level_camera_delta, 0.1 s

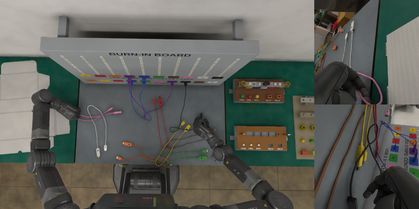R 248 1240 76, 16 59 79, -98 0 19, 16, tips 15 25 124, 15 69 126, 7 43 75, -10 40 66, -22 39 60. L -430 1271 123, 27 94 21, -63 0 78, 0, tips 16 -42 107, 19 -51 108, 7 -45 63, -10 -43 56, -22 -42 51. Base. Camera 1275, 1 99 13, 100 -1 0

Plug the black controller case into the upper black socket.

R502502501500500500501t500500500i500500500m499500500r499500500l501500500 L500500500t503486491i504513491m500500500r500500500l501501501 B500500500
